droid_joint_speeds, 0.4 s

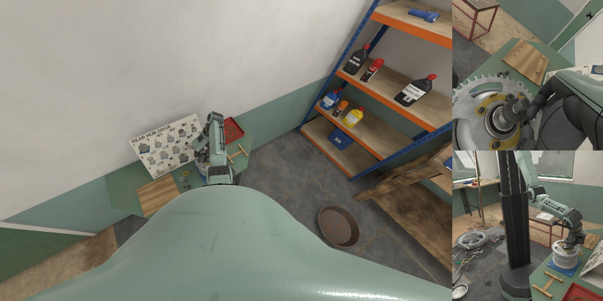R joints -2 32 59 30 -102 -110, 610 104 145, 5 -8 -100, -42 90 -9, 3, tips 22 40 129, 24 71 131, 8 54 78, -13 50 70. Torso joints 827. Base. Head -3 58. Camera 99 -4 992, 53 -3 -85, -5 -100 0

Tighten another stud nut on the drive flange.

[-0.21, 0.38, -0.72, -0.49, -0.25, -1.46, 0.96, 0.000, -0.002, 0.000, -0.002, 0.007, 0.000, 0.000, -0.003, 0.026, 0.000, -0.003, 0.020, 0.000, 0.000, 0.000, 0.000, 0.00, 0.00]
